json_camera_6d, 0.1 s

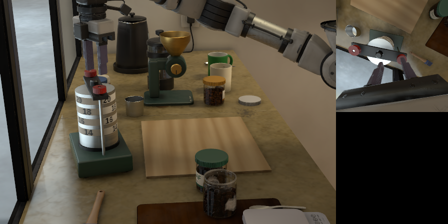R -176 -110 1292, 2 93 36, 65 26 -71, 47. Base. Camera 620, -2 -94 -35
{"arm": {"position": [-0.176, -0.110, 1.292], "rotation": [0.756, -0.247, 0.607, 0.655, 0.263, -0.709], "gripper": 0.047}, "base": [0.000, 0.000, 0.000]}

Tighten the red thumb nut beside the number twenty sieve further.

{"arm": {"position": [-0.170, -0.098, 1.274], "rotation": [0.677, -0.274, 0.683, 0.736, 0.234, -0.635], "gripper": 0.047}, "base": [0.000, 0.000, 0.000]}
